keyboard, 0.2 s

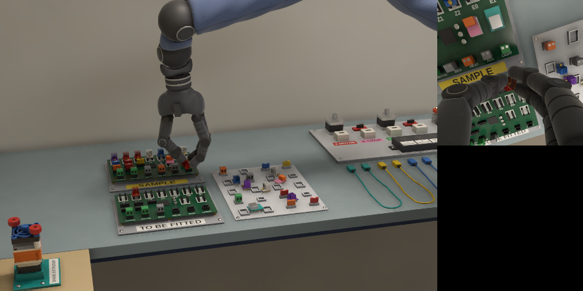R -80 707 1605, 9 100 -2, 99 -9 -14, 3, tips 0 -15 176, 15 6 176, -15 16 178. Base. Camera 774, 0 39 92, 100 1 0

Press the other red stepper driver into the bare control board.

> d31 r4 w35 e11 x3
